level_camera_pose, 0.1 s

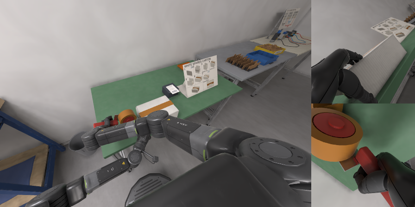R -306 545 387, -31 -1 95, 16 99 6, 0, tips 35 58 92, 19 32 78, 7 31 76, -8 28 72, -20 28 68. L -26 621 344, 22 68 70, -21 74 -64, 96, tips 15 13 123, 21 -108 123, 4 -107 125, -13 -107 122, -28 -104 102. Base. Head -24 47. Camera 690, 0 74 68, 100 0 0
R424636347469499595516599506000t500500500i500500500m500500500r500500500l500500500 L494655336522568570479574436096t500500500i500500500m500500500r500500500l500500500 B500500500 E500500

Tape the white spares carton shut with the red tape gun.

R424637347468499595519598507000t499502499i500499496m500501496r500501496l501501495 L493657336521570568479571433090t501501500i500498498m499519502
